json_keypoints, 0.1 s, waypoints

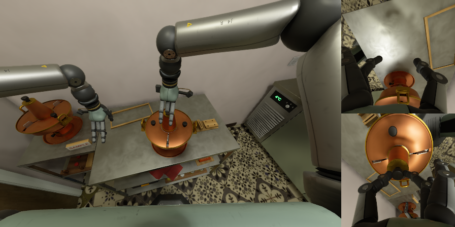R 517 -2 320, 2 3 -100, -98 21 -1, 20, tips 0 -21 144, 23 83 143, 0 17 145, -23 78 145. L 507 338 206, -1 -1 -100, 100 -7 0, 71, tips 0 45 145, 23 -101 131, 0 -44 147, -23 -101 131. Base. Head -1 49. Camera 133 1 726, 66 -2 -75, -2 -100 0
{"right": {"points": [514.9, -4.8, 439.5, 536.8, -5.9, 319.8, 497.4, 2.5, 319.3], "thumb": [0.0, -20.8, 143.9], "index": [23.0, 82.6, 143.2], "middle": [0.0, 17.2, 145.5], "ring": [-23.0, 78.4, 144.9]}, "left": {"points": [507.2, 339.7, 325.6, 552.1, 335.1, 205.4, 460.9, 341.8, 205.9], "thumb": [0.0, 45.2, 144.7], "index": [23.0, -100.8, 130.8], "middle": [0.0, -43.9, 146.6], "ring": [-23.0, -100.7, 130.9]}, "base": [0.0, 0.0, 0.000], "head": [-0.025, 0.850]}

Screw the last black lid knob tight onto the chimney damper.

{"right": {"points": [516.6, -6.0, 438.2, 528.6, -11.1, 318.2, 507.4, 5.5, 318.4], "thumb": [0.0, 0.8, 135.0], "index": [23.0, 80.9, 144.2], "middle": [0.0, -14.9, 129.4], "ring": [-23.0, 78.4, 145.1]}, "left": {"points": [507.3, 339.5, 325.6, 553.1, 335.0, 205.3, 460.1, 341.8, 205.8], "thumb": [0.0, 45.8, 144.7], "index": [23.0, -103.2, 128.5], "middle": [0.0, -44.7, 146.5], "ring": [-23.0, -102.7, 129.3]}, "base": [-0.1, 0.5, 0.001], "head": [-0.022, 0.850]}
